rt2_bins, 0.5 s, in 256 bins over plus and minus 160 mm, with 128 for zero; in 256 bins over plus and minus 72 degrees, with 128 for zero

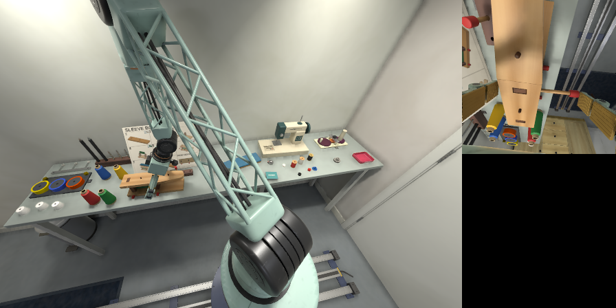R 701 13 103, 35 36 -87, -72 70 0, 175. Base. Camera 30 146 850, 44 -56 -70, -79 -61 0

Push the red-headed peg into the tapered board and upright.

0 127 127 130 128 128 128 24 128 128 128
